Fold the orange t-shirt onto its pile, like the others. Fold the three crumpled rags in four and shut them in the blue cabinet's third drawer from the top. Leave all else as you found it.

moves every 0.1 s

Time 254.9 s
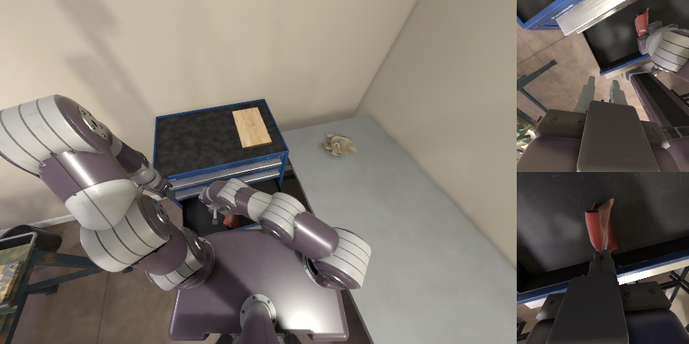C557 R456728332516599504595483526004e484621304 L411661321500600500594500466030e433545292 E500557

R500481500e500484500 L501482500e497481503
R501489499e500491500 L501489499e496487505
L501495499
hold
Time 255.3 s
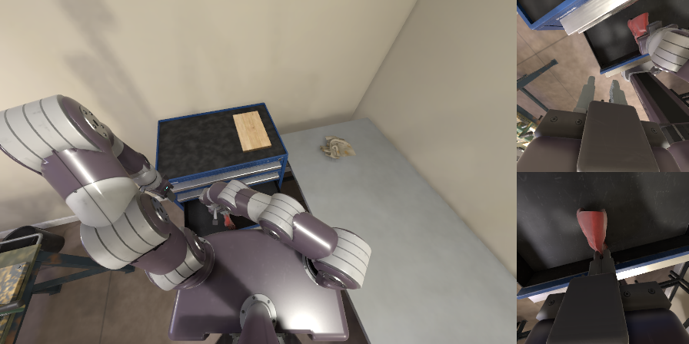C557 R456730332517599504595483526004e484621304 L411663321500600500594500466030e432544293 E500557

hold
hold
hold
hold
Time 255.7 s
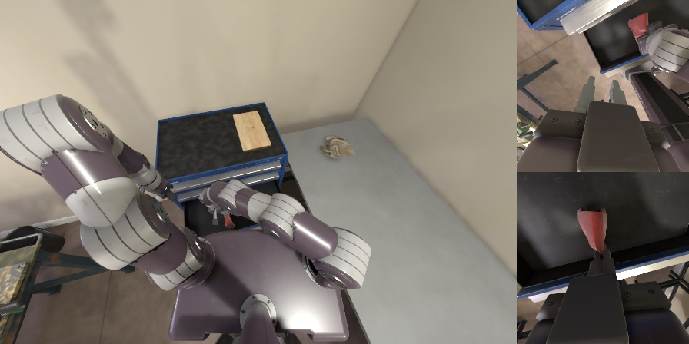C557 R456730332516599504595483526004e484621304 L411663321500600500594500466030e432544293 E500557

hold
hold
hold
hold
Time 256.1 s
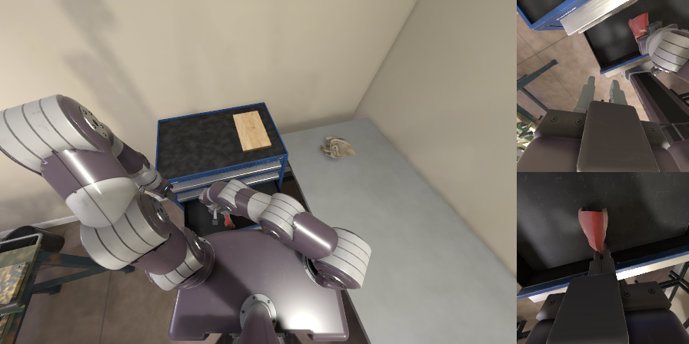C557 R456730332516599504595483526004e484621304 L411663321500600500594500466030e432544293 E500557

hold
R502490500500500501500 L503499500500499500500
R503480500500500502500 L505499502500498500500
R505470500499500504500 L507498503500496500500
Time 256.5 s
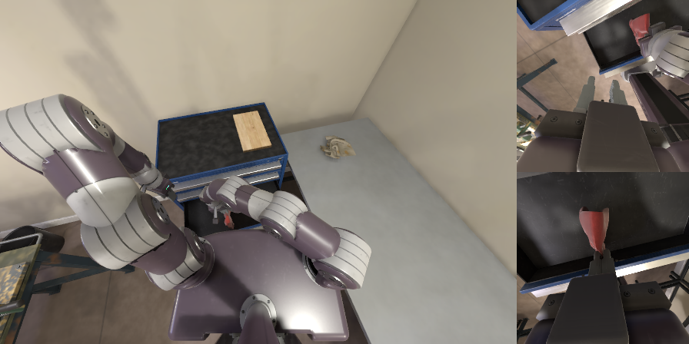C557 R457725332514599504595485526004e485616305 L412663322500600500595500468030e433544293 E500557

R508464500498500505500 L509498504500495500500
R511460502498500505500 L511498505500495500500
R513460502498500505500 L512499506500495500500
R514461503498501505500 L513499506500494500500
